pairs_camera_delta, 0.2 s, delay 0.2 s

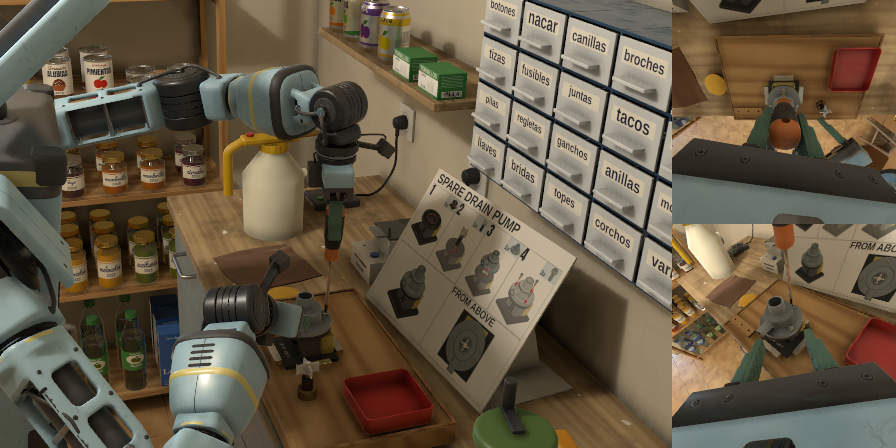R -79 151 1390, 29 15 94, 93 17 -31, 55. L -5 6 1435, -4 91 42, 10 42 -90, 33. Base. Camera 877, 3 -91 -42

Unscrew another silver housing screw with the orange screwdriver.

R: position x=+0 y=+0 z=+0 | L: position x=+0 y=+6 z=+2 rotation rx=-0.1 ry=+3.3 rz=+1.6 grip=-33 | base forward=+0 left=+0 turn_left=+0.0
